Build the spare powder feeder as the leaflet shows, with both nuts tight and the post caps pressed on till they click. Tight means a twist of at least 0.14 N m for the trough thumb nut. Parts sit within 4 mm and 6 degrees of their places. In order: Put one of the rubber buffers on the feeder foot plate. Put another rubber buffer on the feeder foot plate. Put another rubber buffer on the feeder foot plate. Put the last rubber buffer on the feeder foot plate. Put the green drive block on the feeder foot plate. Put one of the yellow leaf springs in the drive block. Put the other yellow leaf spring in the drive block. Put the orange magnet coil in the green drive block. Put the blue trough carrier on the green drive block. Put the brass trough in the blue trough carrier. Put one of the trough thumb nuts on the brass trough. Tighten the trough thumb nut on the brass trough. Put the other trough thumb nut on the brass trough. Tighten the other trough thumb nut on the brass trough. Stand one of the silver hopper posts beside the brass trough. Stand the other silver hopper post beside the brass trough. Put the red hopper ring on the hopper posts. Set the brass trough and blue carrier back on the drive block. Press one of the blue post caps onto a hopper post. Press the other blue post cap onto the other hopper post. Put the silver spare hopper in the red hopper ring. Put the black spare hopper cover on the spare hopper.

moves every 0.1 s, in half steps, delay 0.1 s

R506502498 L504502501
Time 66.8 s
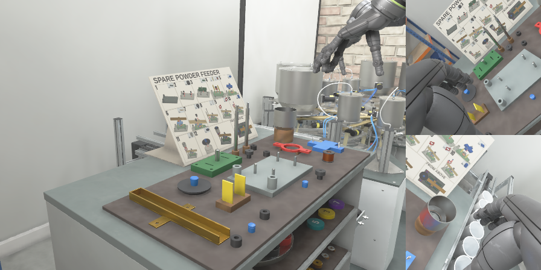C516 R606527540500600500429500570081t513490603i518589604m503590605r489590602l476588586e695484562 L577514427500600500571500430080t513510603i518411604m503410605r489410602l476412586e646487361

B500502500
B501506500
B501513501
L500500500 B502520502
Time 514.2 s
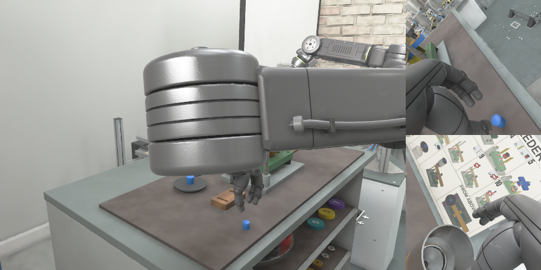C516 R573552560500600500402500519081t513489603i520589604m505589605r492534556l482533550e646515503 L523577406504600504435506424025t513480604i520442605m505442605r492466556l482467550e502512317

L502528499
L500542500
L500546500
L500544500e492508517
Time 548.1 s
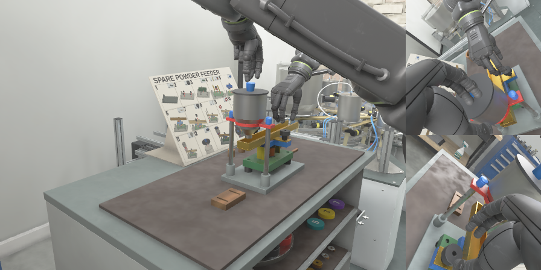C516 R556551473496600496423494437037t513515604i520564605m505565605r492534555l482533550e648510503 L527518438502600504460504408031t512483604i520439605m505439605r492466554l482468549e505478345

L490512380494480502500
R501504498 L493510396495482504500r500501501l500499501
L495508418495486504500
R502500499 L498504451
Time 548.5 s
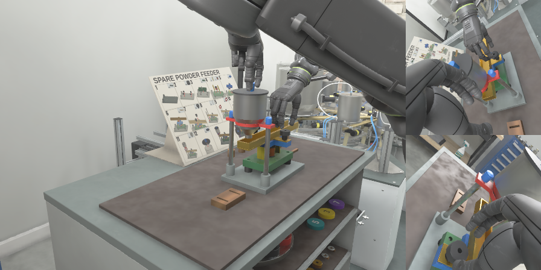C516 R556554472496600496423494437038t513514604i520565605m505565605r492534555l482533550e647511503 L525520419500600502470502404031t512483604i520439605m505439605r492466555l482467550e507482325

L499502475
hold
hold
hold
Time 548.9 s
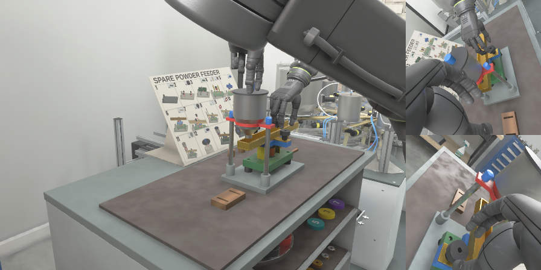C516 R556554473496600496423494437038t513514604i520565605m505565605r492534555l482533550e647511503 L524520415500600500473500404031t512483604i520439605m505439605r492467555l482467550e508484320

hold
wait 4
R502512499 L504498499
R504522501
R504530501e500504500
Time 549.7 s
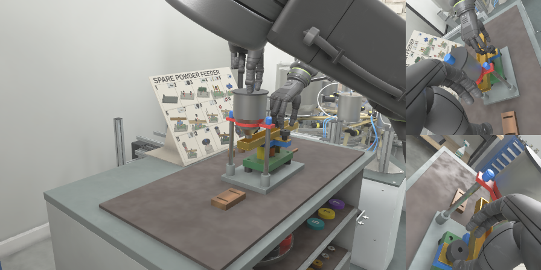C516 R556555473496600496423494437038t513514604i520565605m505565605r492534555l482533550e647512503 L524520415500600500473500404031t512483604i520439605m505439605r492467555l482467550e508484320

R504528501
R502518499
hold
hold
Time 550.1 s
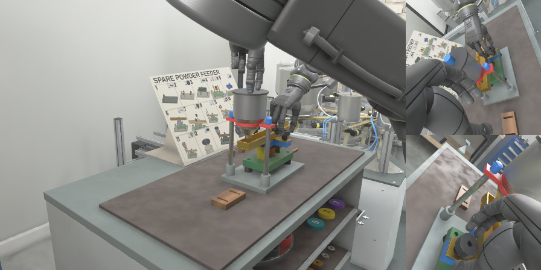C516 R556559473496600496423494437038t513514604i520565605m505565605r492534555l482533550e648512503 L524520415500600500473500404031t512483604i520439605m505439605r492467555l482467550e508484320

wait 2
R502500499t500506500i500494500m500494500
Rt500511500i500489500m500489500
Rt500507500i500493500m500493500
Rt500508499i499496499m500496499r500500499l501500499
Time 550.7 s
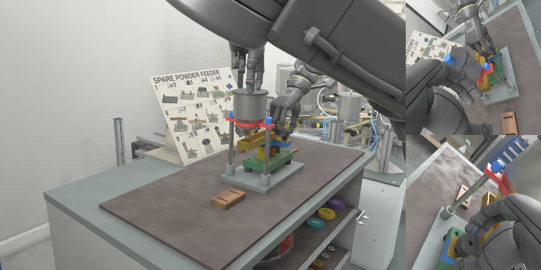C516 R556559473496600496423494437024t513521604i520558606m505558606r492534555l482533550e648513503 L524520415500600500473500404031t512483604i520439605m505439605r492467555l482467550e508484320

Rt501516495i499494498m500494497r500500497l501500498
Rt503526490i498489496m500489495
Rt503525490i499488496m500488495l500500498
Rt503526489i498486495m499486494r500500498l500500498
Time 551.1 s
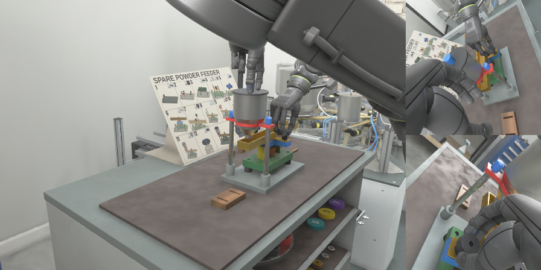C516 R556559473496600496423494437019t513525604i520556605m505557605r492534553l482533548e648513503 L524520415500600500473500404031t512483604i520439605m505439605r492467555l482467550e508484320

Rt502525490r500500498
Ri498486496r500500498l501500498
Rr500500498
hold
Rt503526489r500500498l500500498
R502500501500504500500
hold
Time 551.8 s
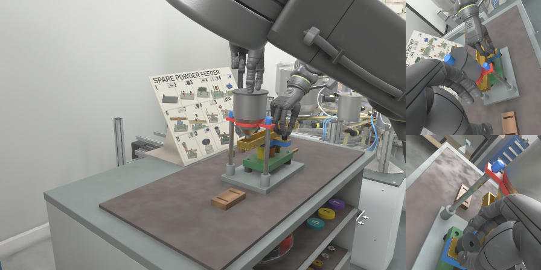C516 R556559473496600496423494437019t513525604i520555605m504557605r492534549l483533545e648513503 L524520415500600500473500404031t512483604i520439605m505439605r492467555l482467550e508484320

R505500503501506502500
R505500503501506502500r500501499l500501499
hold
hold
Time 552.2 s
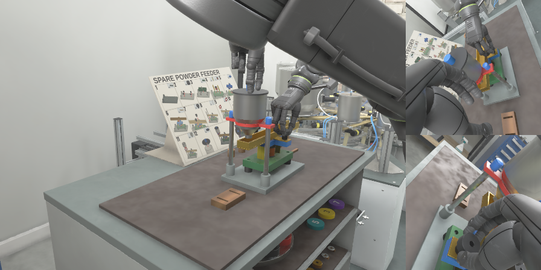C516 R557559474495600496421494439019t513525604i520555605m504557605r492534548l482534543e649513503 L524520415500600500473500404031t512483604i520439605m505439605r492467555l482467550e508484320

hold
Rr499501499l500501500
hold
R502500501 L502500499
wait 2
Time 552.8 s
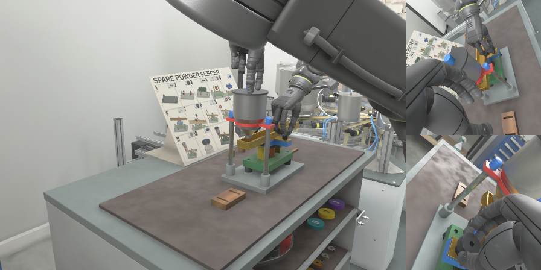C516 R557559474495600496421494440019t513525604i520555605m504557605r491535547l482535543e649513503 L524520415500600500473500404031t512483604i520439605m505439605r492467555l482467550e508484320

hold
hold
R501500496500498500500
hold
R498500494
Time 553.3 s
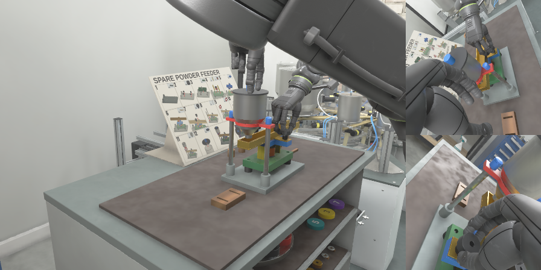C516 R557559474495600496421494439019t513525604i520555605m504557605r491535547l482535543e649513503 L524520415500600500473500404031t512483604i520439605m505439605r492467555l482467550e508484320

hold
hold
hold
hold
Rt501514496i499493498m501493498
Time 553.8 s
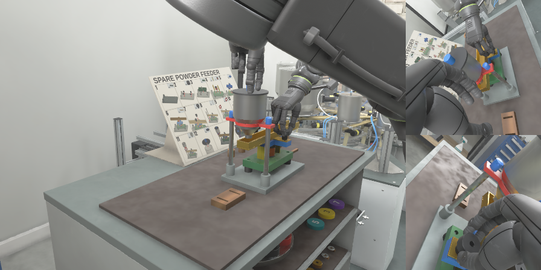C516 R557559473495600496421494439019t513525604i520555605m504557605r491535547l482535543e649513503 L524520415500600500473500404031t512483604i520439605m505439605r492467555l482467550e508484320

R501498498t500499500i500499500m500499500
Ri500501500m500501500
Rt500499500i500502500m499502500
Rt500499500i500502500m500502500
Rt500498500i500503500m500503500
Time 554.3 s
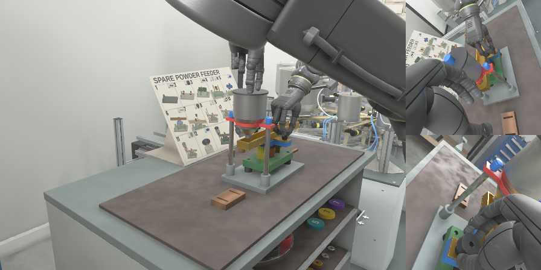C516 R557559473495600496421494439024t512522604i520558605m504559605r491535547l482535543e649513503 L524520415500600500473500404031t512483604i520439605m505439605r492467555l482467550e508484320

Rt500493500i500506500m500506500r500500502l500500501
Ri500505500m501505500r500499503l500498504
Rm501502500r500499506l500499503
Rl501498503
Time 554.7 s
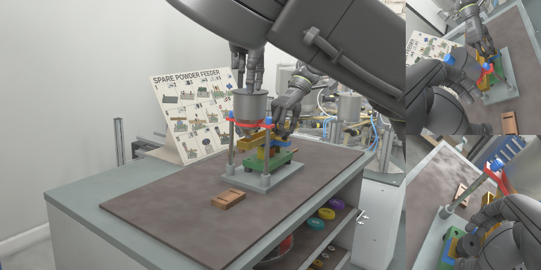C516 R557559473495600496421494439035t512516604i520563605m505564605r491534551l482534546e649513503 L524520415500600500473500404031t512483604i520439605m505439605r492467555l482467550e508484320

Rr500500504l501499503
hold
Rr500500502
Rl500500501
R502492499l500500501
R502484499
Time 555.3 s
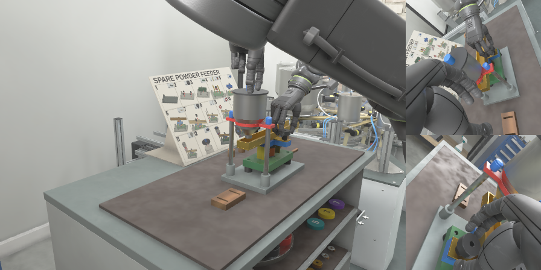C516 R557559473495600496421494439036t512515604i520563605m505564605r491534555l482533549e649513503 L524520415500600500473500404031t512483604i520439605m505439605r492467555l482467550e508484320

R502472499
R501466498
R504454499
R506442500500502500500
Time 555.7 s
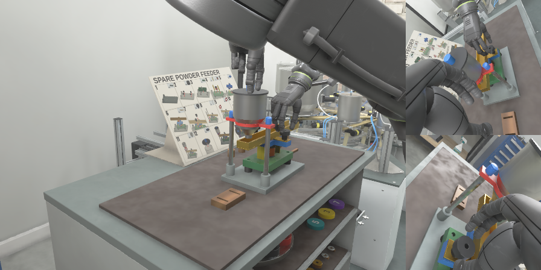C516 R557555473495600496421494439036t512515604i520563605m505564605r491534555l482533550e649511503 L524520415500600500473500404031t512483604i520439605m505439605r492467555l482467550e508484320

R517428510501510498500
R535416519501522496500
R550410529503532495500
R563408536503538495500e566470485
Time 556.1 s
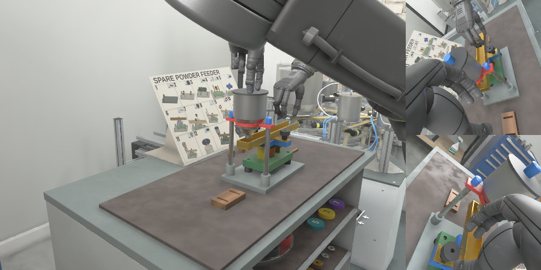C516 R559546475496600497418495443036t512515604i520563605m505564605r491534555l482533550e651508502 L524520415500600500473500404031t512483604i520439605m505439605r492467555l482467550e508484320

R566410539503540495500e568472482
R568412539503540495500e561474480
R560422535503536495500
R548438528501530496500
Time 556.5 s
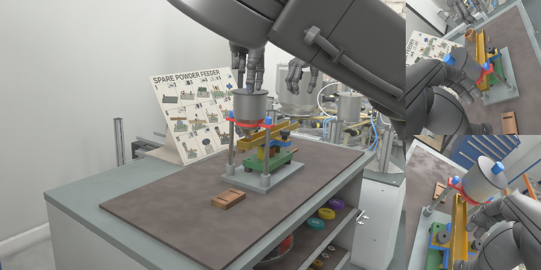C516 R570529482498600499407498464036t512515604i520563605m505564605r491534555l482533550e665503499 L525520415500600500473500404031t512483604i520439605m505439605r492467555l482467550e508484320

R532458518501520496500
R517476510
hold
R504496499
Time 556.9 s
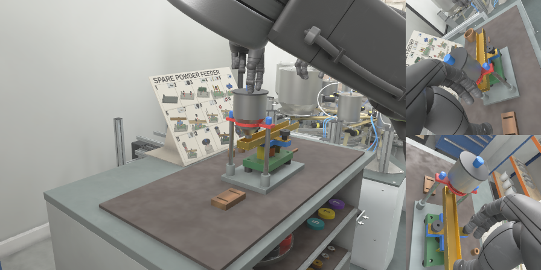C516 R575523485500600500403500475036t512515604i520563605m505564605r491534555l482533550e668502498 L525520415500600500473500404031t512483604i520439605m505439605r492467555l482467550e508484320

hold
hold
hold
hold
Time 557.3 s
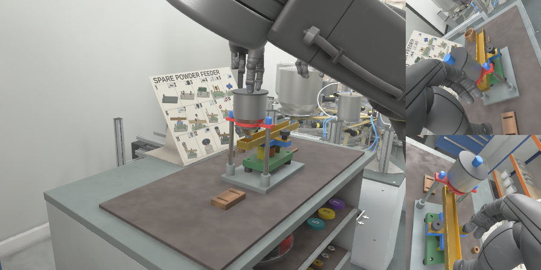C516 R576522485500600500403500475036t512515604i520563605m505564605r491534555l482533550e668502498 L525520415500600500473500404031t512483604i520439605m505439605r492467555l482467550e508484320

hold
hold
R501498498
hold
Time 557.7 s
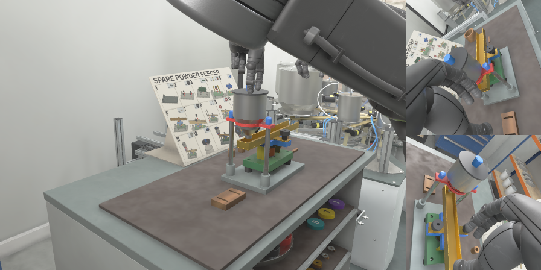C516 R576522485500600500403500475036t512515604i520563605m505564605r491534555l482533550e668502498 L524520415500600500473500404031t512483604i520439605m505439605r492467555l482467550e508484320

done
